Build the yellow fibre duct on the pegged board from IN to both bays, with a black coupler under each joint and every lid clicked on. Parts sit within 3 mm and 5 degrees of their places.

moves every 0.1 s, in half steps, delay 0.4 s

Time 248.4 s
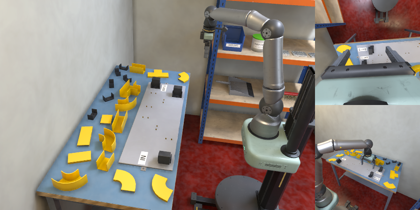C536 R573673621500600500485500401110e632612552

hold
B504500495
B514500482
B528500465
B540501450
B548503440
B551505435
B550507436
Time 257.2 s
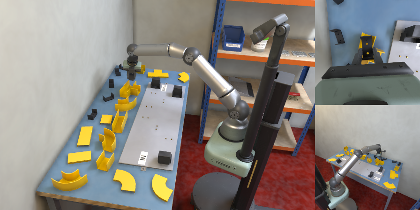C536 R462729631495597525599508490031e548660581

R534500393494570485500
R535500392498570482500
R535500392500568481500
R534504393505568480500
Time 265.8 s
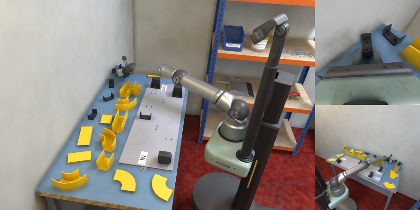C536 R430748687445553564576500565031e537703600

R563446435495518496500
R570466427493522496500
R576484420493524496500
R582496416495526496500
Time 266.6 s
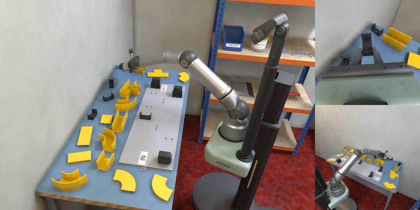C536 R452728664461559571588501547031e545659572

R581502412501526496500
R581502412503526497500e530470432
R580502413503526499500e532472437
R580502413503526499500
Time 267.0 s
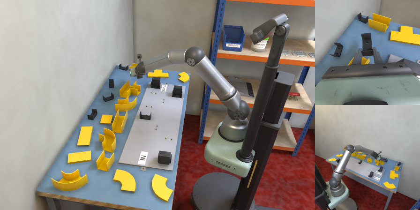C536 R471728645476561576596501529031e551648554

R580504413505526498500
R577510412507524498500
R572524419506522500500
R568538426506520500500
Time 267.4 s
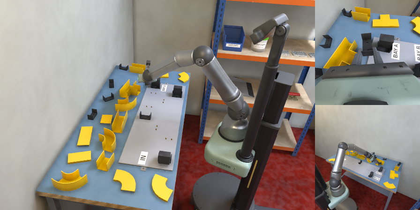C536 R489728626491559580599500511031e559641541

R554548440507518498500
R539552454505514498500
R522542474
R509524486500502500500
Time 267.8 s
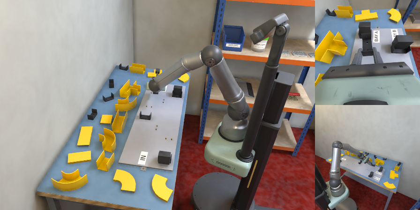C536 R506732608505556583600500494031e564638533

R504512495
hold
hold
hold
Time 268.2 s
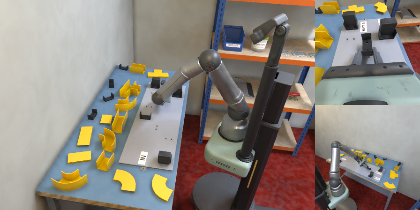C536 R513741600512553584599500486031e560641528

R497498497
R498496493497500501500
R497498490
R498500493497502501500
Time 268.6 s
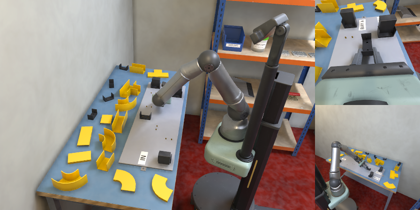C536 R514742600512553584599500485031e560642528

R498502495497500501500
R501502498
hold
hold
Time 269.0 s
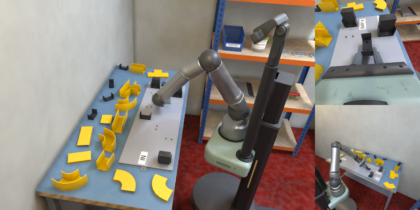C536 R513742598512555583599500485031e561641528

hold
R500506500
R499512502500502500500
R499514502
R500512500
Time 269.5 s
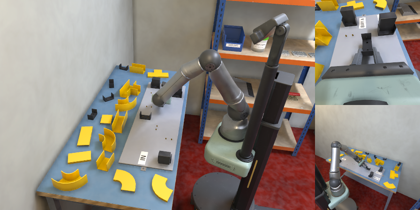C536 R513742598512555582599501485031e561641529

R501512498
R500510500
R500508500
R500508500
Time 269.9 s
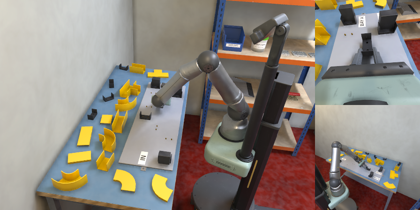C536 R513745598513555582599501484031e559642528

hold
hold
R500500500
hold
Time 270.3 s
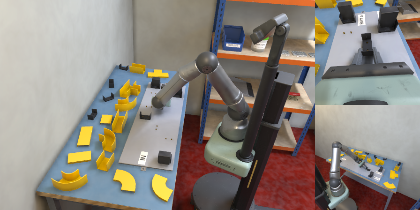C536 R513746598513555582599501485031e558643528

hold
hold
R500500500500500500513
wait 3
R500498500
R500492500
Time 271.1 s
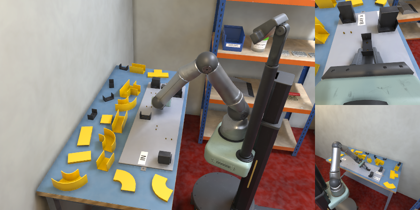C536 R513746598512555582599501485044e558643528

R498480499498500499500
R494464500498498499500
R484452503496496499534
R465444505491494497500
R442444508487490495500
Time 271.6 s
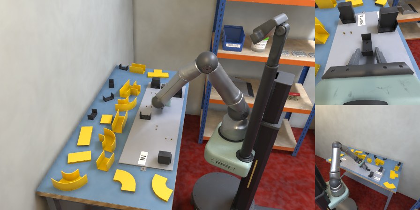C536 R513745598513556582599501485044e560642528

R420454511484484492500
R404468514479478493500
R394484514477476492500
R390494513477474494500
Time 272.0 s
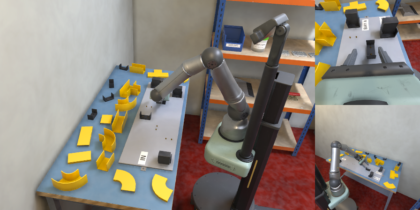C536 R507734598510560579599498488078e565638533

R388502512477472494500
R387504514478470497500
R384506513480470497500
R385506514480470497500
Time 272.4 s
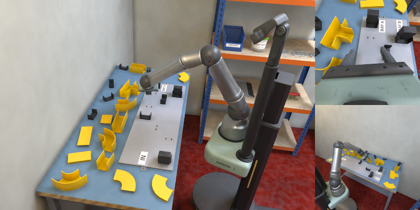C536 R486728601502571570599491506078e558641540

R385508514479468499500
R388512512480468502500
R390520511482470502500
R399528510486472504500
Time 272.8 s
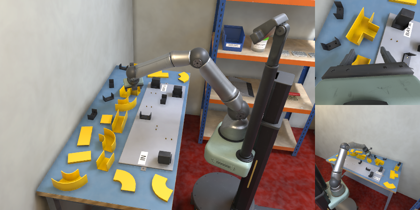C536 R460728604491582557595490529078e547651551

R421534509489476502500
R446532505493484502500
R467526504497492503500
R485518501497496501500
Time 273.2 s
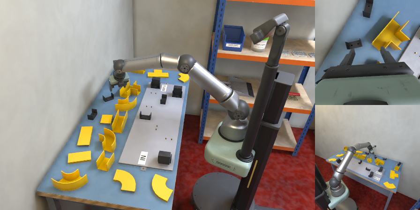C536 R436731606480589541586496551078e534670563

hold
hold
hold
hold
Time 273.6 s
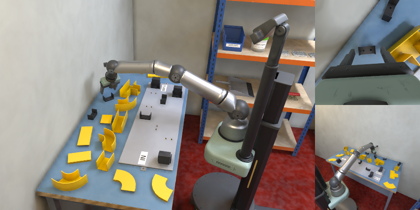C536 R426737608475591534580500559078e528682567

R500506500
R500514500
R500526500501500503500
R500536500
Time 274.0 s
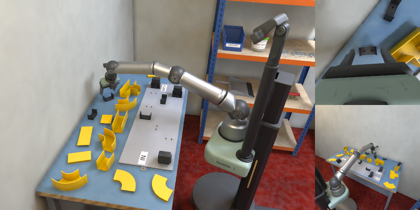C536 R426738608475591534580500560078e528682567

R501536498
R498532499
R500520500
R500512500500500500477
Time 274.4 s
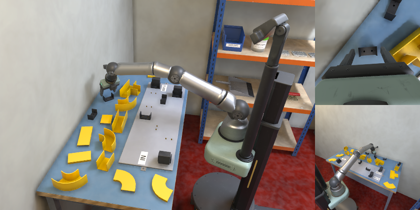C536 R426742608474590534580500560078e528681567

hold
hold
hold
hold
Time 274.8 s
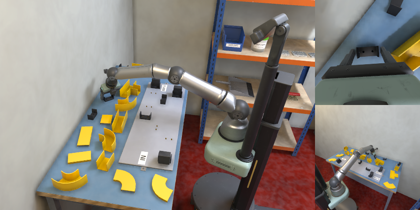C536 R426748607474590534580500560077e528682567

R502492501500500500492
R506482502
R517462506500506500500
R531446508498510499500
R553434512496516499500
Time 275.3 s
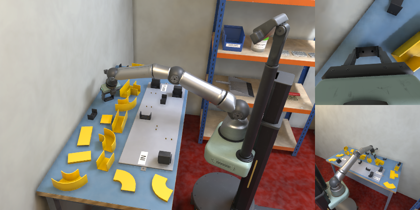C536 R426748607474590534580500560062e528682567

R571434516497522497500
R586446521497528497500
R597464525497530497500e554424485
R607482526498534499500e557428482
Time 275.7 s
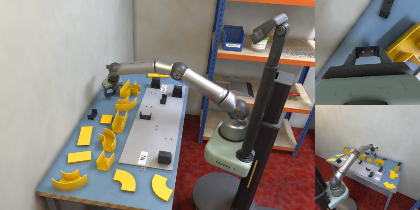C536 R433737609477591535584501554062e533672567

R610494525499536497500
R613500528499536497500
R613502528501536498500
R612508526503536499500
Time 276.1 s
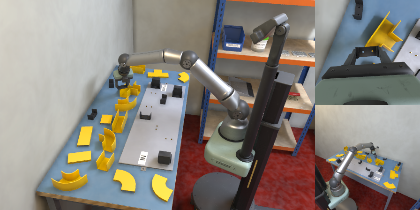C536 R454728614486592537594501533062e546655564

R608516524503534499500
R595526524503530499500
R578536520503526499500
R551544511503516499500
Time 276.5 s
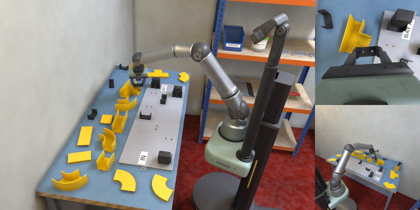C536 R479729621497592540600500506062e557644562

R530542506503508499500
R513532505
R504520501
R500510500
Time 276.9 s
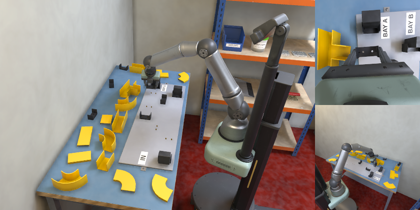C536 R496737625505591542599500487062e562640561

hold
hold
hold
R498504499
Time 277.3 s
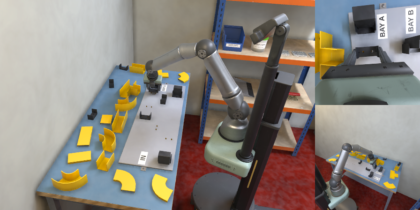C536 R498742625506591542599500485062e561642561

R498508499
R498512499
R500512500
R500510500
R500510500499502502500
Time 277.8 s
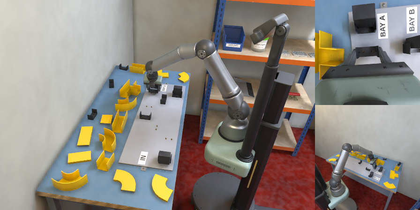C536 R498743625506591542599500485062e560642561

R500508500
R500506500
hold
R500504500
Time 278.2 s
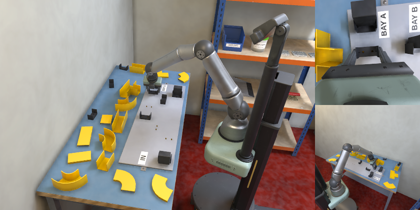C536 R498745625506591542599500485062e559643561

hold
hold
R500500500500500500500
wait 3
R500500500500500500512
hold
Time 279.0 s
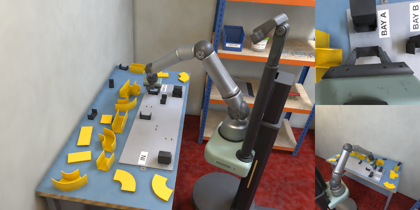C536 R498746625506591542599500485062e559643561

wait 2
R500498500
R500490500
R498478499497500501500
R496464501499504504500
R492454504499512508503
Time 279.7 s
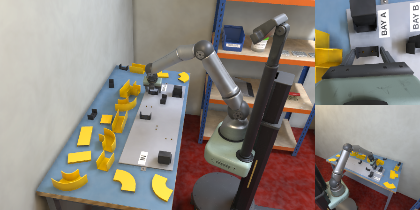C536 R498746625506591542599500485074e559643561

R484452505497524516500
R476456509495536526500
R467462510493548532500
R463468510492556535500
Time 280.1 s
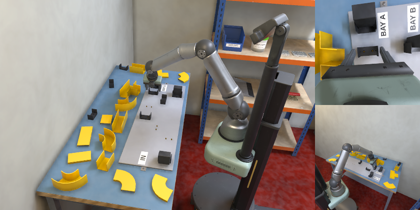C536 R497740625505591541598502482076e562641561

R460472512490558537500
R460474512488558536500
R461480514486558535500
R461486514484558535500
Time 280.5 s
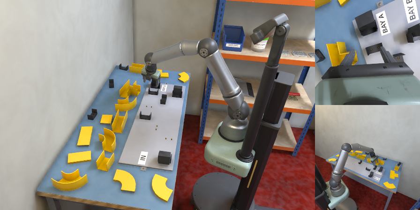C536 R491730627498593537586520452077e562641562

R462492512482558534500
R460498512481558531500
R462500512479558531500
R462500512479558531500
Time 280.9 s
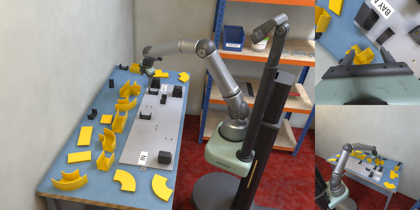C536 R482725630488595530548532419077e560643564

R462500512477558530500
R460500512474558527500
R462500512472556526500
R461500510470556526500
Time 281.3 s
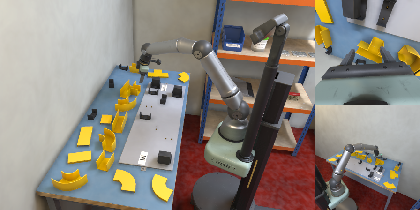C536 R473724633477594523499524403077e557646567

R462498512468556525500e479522512
R462498512468556525500e481522512
R460500512467556522500
R462500512463556521500
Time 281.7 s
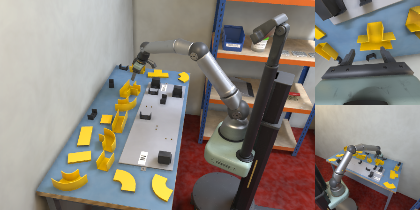C536 R465724635466593517454500411077e553650571

R462498512461554521500
R462498512461554521500
R462498512460552518500
R462498512458552517500
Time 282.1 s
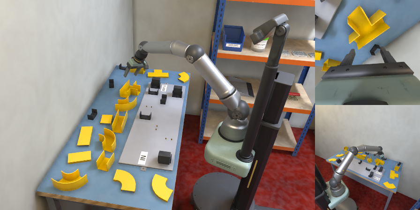C536 R456724638456589510424469443077e549656574

R462498512456552517500
R462498512454550516500
R462500512454548516500
R462504512453548513500
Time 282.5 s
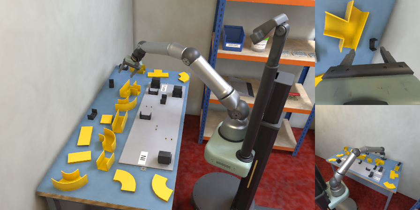C536 R447724640447584504416447490077e545662579

R462508512451548513500
R462516512449546512500
R462522512447544512500
R462528512446544509500
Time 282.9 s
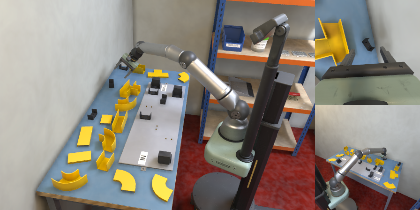C536 R439724643437578498428444541077e542670585

R464530513446542509500
R464530511451538508500
R471530509458530507500
R479528506469520504500
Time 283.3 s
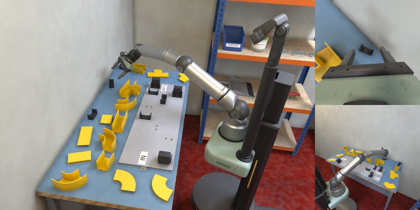C536 R430728646429570491454464581077e539682592

R488522504482512502500
R495514502493506502500
R499504502497502501500
R500502500
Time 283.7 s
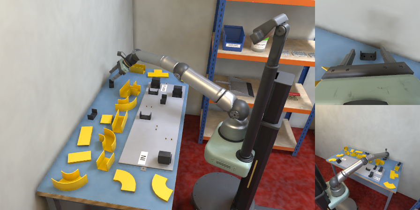C536 R424734648423563487479495598077e537696598

hold
hold
R500510500
R500522500
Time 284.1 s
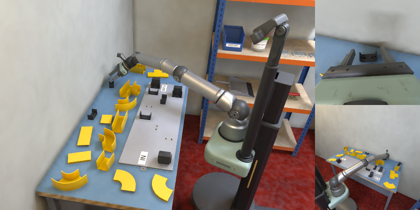C536 R423737649422561487483500599077e537697598

R500534500
R500540500
R500532500
R500518500500500500477
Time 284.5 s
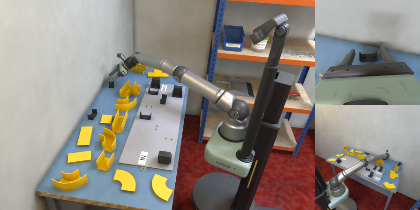C536 R423738648422561486483500599077e537698598

hold
R500504500
hold
R500502500
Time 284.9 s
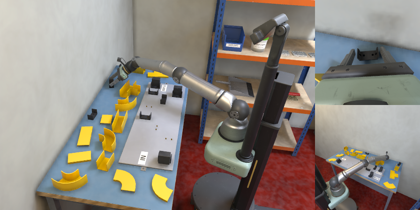C536 R422746648422561486483500599072e537700598

R501496498
R503484497501498498500
R512462489503494497500
R522446478504488495500
R538434462505480491500
R550434452506474489500e515418469
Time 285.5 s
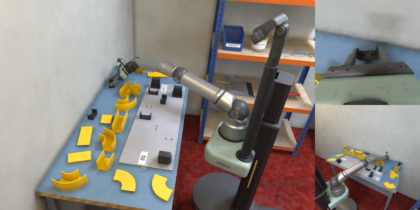C536 R423745648423562486483500599062e537698598

R563444439506468489500
R573464430505462487500
R581482424505458487500
R585494417502454488500
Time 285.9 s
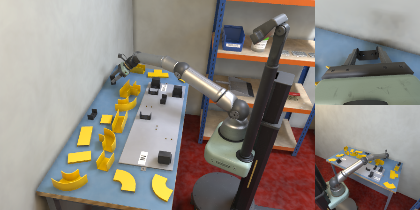C536 R429733642427566480472498596062e540683593

R589500414499452491500
R588502416498450493500
R588500416495450496500
R588500416492452499500e523462476
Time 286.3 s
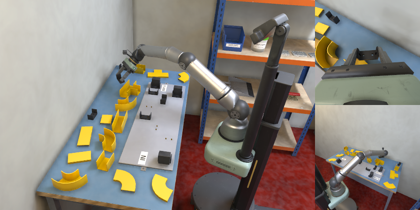C536 R445726627441572464445497584062e546666586

R589504419491452501500
R585512419489454502500
R580526426488458504500
R571540434487462506500
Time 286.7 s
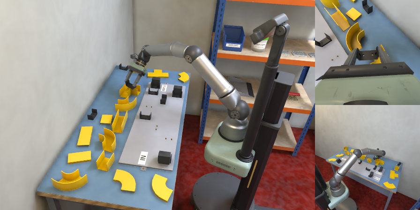C536 R465726608460573444419501559062e552656581

R557548445488470504500
R543548462490478503500
R526536479493486502500
R511522491497494501500
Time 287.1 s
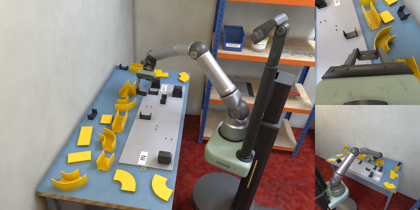C536 R483730591479567429404501529062e556651579

R503510497
R501504498
hold
hold
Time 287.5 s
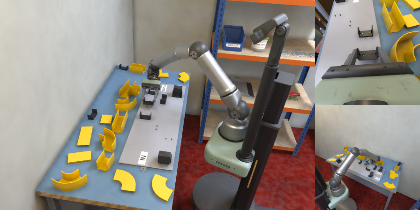C536 R491739584488562422401500515062e555653580

R498502499498500499500
R498508499
R500512500497500501500
R500512500
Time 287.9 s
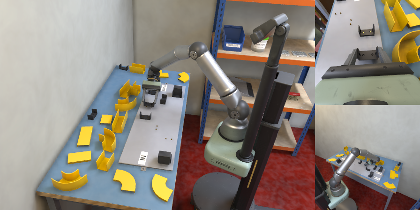C536 R492740584488562422401500515062e555653580

R500510500
R500510500
R500508500
R500506500
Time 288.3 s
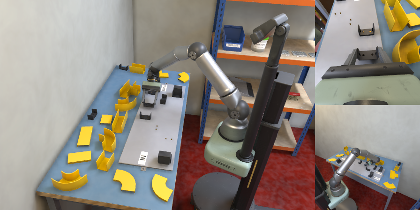C536 R491741583488561421401500515062e554654581

R500504500
hold
hold
R500500500
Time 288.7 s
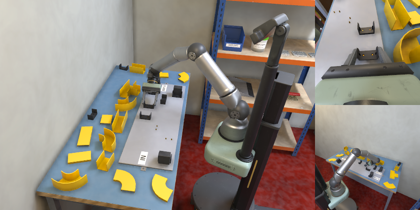C536 R491743583488560421401500515062e554655581

hold
hold
hold
R500500500500500500512
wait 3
R500498500
R500490500
